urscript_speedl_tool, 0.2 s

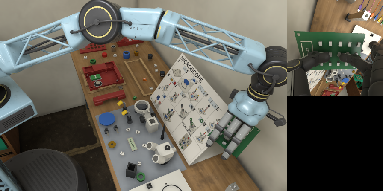R 333 648 457, -7 100 -6, -72 -9 -69, 22, tips 0 -25 158, 30 96 176, 0 21 160, -30 95 176. Base. Camera 933, 4 72 69, 100 -5 0

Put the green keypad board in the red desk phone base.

speedl(in_tool([-0.154, -0.003, -0.020, -0.02, 0.14, -1.15]), a=5)
rq_move(243)
set_thumb([0.000, 0.000, 0.000])
set_index([0.000, 0.000, 0.000])
set_middle([0.000, 0.000, 0.000])
set_ring([0.000, 0.000, 0.000])
set_base([0.000, 0.000, 0.00])
